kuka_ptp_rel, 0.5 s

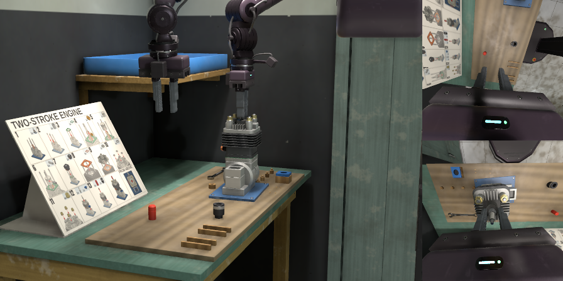R joints 94 48 -118 105 -65 -3 -39, 443 -229 241, -1 0 -100, -6 100 0, 25. L joints 102 28 -119 90 -61 13 -114, 521 118 293, 1 -11 -99, -100 -5 0, 26. Torso joints 918. Base. Camera -92 1473 475, 34 -92 -17, -94 -35 0

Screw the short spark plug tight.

R: PTP_REL {A1 3.48, A2 -1.74, A3 -5.38, A4 0.27, A5 3.25, A6 1.54, A7 -54.79}
L: PTP_REL {A1 -0.30, A2 -0.11, A3 -0.12, A4 -0.19, A5 0.25, A6 -0.17, A7 -0.06}
SET_torso({t1 2.7})
